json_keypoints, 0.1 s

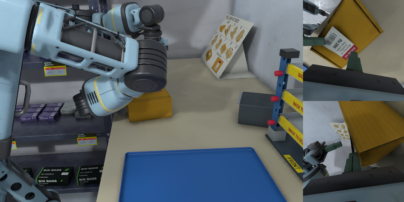R 432 68 96, 88 45 -12, -16 5 -99, 0. L 542 92 143, 0 0 -100, 96 26 0, 0. Base. Camera 106 -812 454, 39 83 -40, 90 -44 -5
{"right": {"points": [326.4, 14.0, 110.6, 434.1, 67.6, 106.2, 430.9, 68.6, 86.2]}, "left": {"points": [541.5, 91.0, 263.2, 551.2, 94.2, 143.2, 531.9, 88.9, 143.1]}, "base": [0.0, 0.0, 0.000]}

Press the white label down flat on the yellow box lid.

{"right": {"points": [326.3, 14.2, 110.7, 434.0, 67.9, 106.2, 430.8, 68.9, 86.5]}, "left": {"points": [535.2, 70.2, 233.2, 545.0, 73.2, 113.2, 525.7, 67.7, 113.2]}, "base": [0.1, 0.0, 0.000]}
